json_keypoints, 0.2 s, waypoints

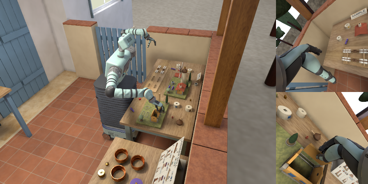R 567 -422 114, 4 -2 -100, 100 -7 4, 2, tips 12 32 105, 19 46 106, 5 47 105. L 290 432 302, 0 0 -100, -71 -71 0, 81, tips 13 10 103, 18 -89 104, 3 -90 105. Base. Camera 797 -1606 1231, -26 75 -60, 95 30 -4
{"right": {"points": [562.0, -418.9, 233.9, 556.0, -420.9, 113.6, 577.8, -422.4, 114.5], "thumb": [12.2, 32.1, 104.5], "index": [19.3, 46.3, 105.6], "middle": [4.8, 46.9, 105.0]}, "left": {"points": [289.9, 432.1, 422.2, 254.6, 396.9, 302.0, 325.8, 467.9, 302.4], "thumb": [12.8, 10.3, 103.3], "index": [17.8, -89.1, 104.2], "middle": [3.4, -89.6, 105.2]}, "base": [0.0, 0.0, 0.000]}

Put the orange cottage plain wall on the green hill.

{"right": {"points": [562.8, -418.0, 231.4, 557.1, -420.9, 111.2, 577.1, -422.3, 111.9], "thumb": [13.8, 46.6, 99.3], "index": [17.8, 37.8, 102.5], "middle": [4.4, 40.2, 101.6]}, "left": {"points": [289.8, 432.1, 422.3, 254.5, 396.7, 302.2, 325.7, 467.8, 302.5]}}
